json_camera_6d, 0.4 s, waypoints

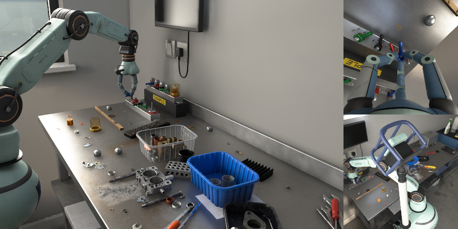R -197 -106 1509, 0 94 34, -53 -29 80, 16, tips 0 -15 146, 14 8 146, -14 8 146. Base. Camera 488, 1 -94 -34
{"arm": {"position": [-0.197, -0.106, 1.509], "rotation": [-0.847, 0.180, -0.501, -0.532, -0.288, 0.796], "gripper": 0.016, "thumb": [0.000, -0.015, 0.146], "index": [0.014, 0.008, 0.146], "middle": [-0.014, 0.008, 0.146]}, "base": [0.000, 0.000, 0.000]}

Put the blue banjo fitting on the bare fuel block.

{"arm": {"position": [-0.200, -0.120, 1.551], "rotation": [-0.997, 0.023, -0.076, -0.080, -0.348, 0.934], "gripper": 0.001, "thumb": [0.000, -0.010, 0.144], "index": [0.007, 0.005, 0.143], "middle": [-0.008, 0.005, 0.143]}, "base": [0.000, 0.000, 0.000]}
